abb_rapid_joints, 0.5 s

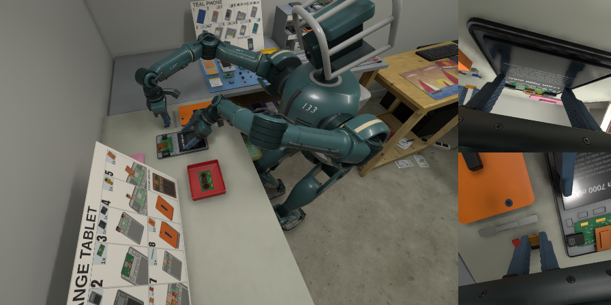R joints 109 39 -110 69 -70 93 -141, 542 -286 891, -11 2 -99, 21 98 0, 15. L joints 111 -15 -113 85 -118 68 -76, 497 -167 873, 74 -12 -66, 15 99 0, 86. Torso joints 253. Base. Camera 563 432 1516, -24 -56 -79, -91 41 -1
T_ROB_R: MoveAbsJ [108.6,39.3,-109.9,69.4,-69.9,93.1,-140.6], vmax, fine, tool0;
T_ROB_R: g_MoveTo 14.8;
T_ROB_L: MoveAbsJ [111.0,-14.6,-112.6,85.4,-118.1,68.1,-76.4], vmax, fine, tool0;
T_ROB_L: g_MoveTo 86.4;
Set_torso [253.4];
Set_base [0.0,0.0,0.0];

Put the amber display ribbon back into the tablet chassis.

T_ROB_R: MoveAbsJ [108.4,29.7,-109.3,74.1,-71.2,85.8,-129.4], vmax, fine, tool0;
T_ROB_R: g_MoveTo 0.0;
T_ROB_L: MoveAbsJ [110.4,-14.9,-112.9,84.8,-117.4,67.9,-77.2], vmax, fine, tool0;
Set_base [0.1,0.0,0.0];
